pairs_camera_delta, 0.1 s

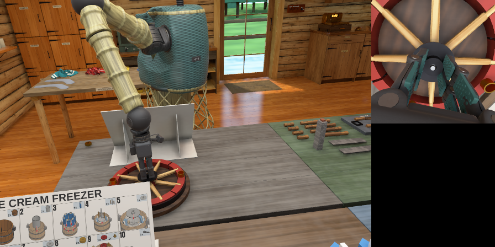R -154 191 1042, 6 90 43, 25 40 -88, 30. Base. Camera 696, -5 -90 -43

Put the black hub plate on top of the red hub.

position x=+0 y=+4 z=+2 rotation rx=-0.1 ry=+0.0 rz=+0.0 grip=-4 | base forward=+0 left=+0 turn_left=+0.0
